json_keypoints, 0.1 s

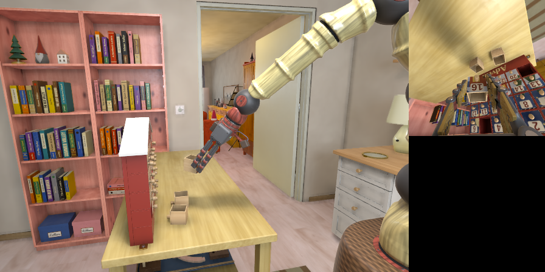R 512 -395 193, 48 -35 -80, 59 81 -1, 49. Base. Camera 650 369 448, -19 -96 -19, -98 20 -2
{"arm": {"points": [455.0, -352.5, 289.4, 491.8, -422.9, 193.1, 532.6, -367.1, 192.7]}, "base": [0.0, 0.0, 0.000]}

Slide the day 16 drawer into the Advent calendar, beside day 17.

{"arm": {"points": [454.5, -363.2, 285.8, 500.2, -427.4, 189.9, 532.5, -373.0, 189.7]}, "base": [0.0, 0.1, 0.000]}
